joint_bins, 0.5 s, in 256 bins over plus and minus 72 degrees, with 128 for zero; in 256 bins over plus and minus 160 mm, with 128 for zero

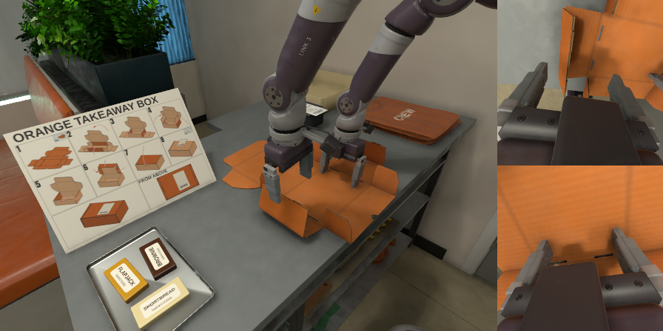R joints -13 62 17 79 11 22 -87, 488 -75 16, 0 7 -100, 100 0 0, 93. L joints -1 35 32 83 11 31 -9, 477 160 124, 0 -10 -99, -2 -99 10, 94. Torso joints 781. Base. Camera 174 531 498, 64 -53 -56, -67 -74 -7

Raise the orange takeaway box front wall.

128 128 128 128 128 128 128 255 120 118 134 138 126 121 103 255 128 128 128 128
